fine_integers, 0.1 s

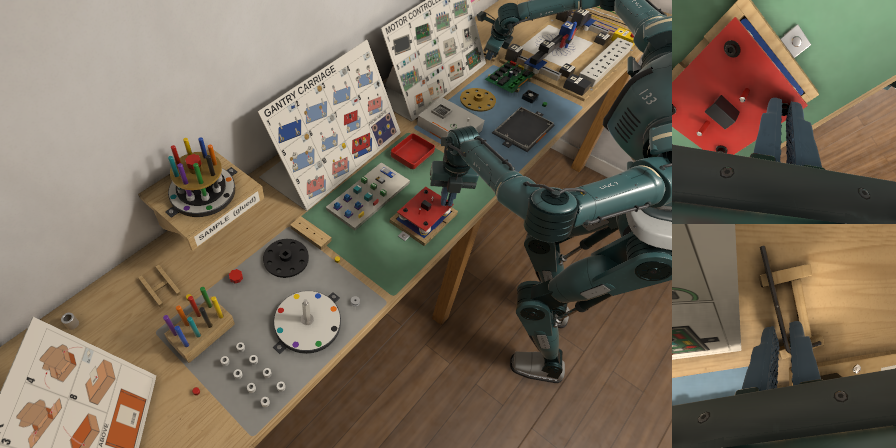R 479 -551 872, 13 -37 -92, -21 -92 34, 12. L 482 215 913, 1 1 -100, -97 -25 -1, 7. Base. Camera 457 1159 1946, 21 -59 -78, -94 -33 0
47861,-55110,87158,27568,-2611,2325,1244,48205,21474,91335,-24770,19127,-76,679,0,0,0

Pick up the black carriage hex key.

47977,-55206,86804,27566,-2604,2329,1244,48165,21461,91097,-24774,19137,-61,0,-14,-5,-1
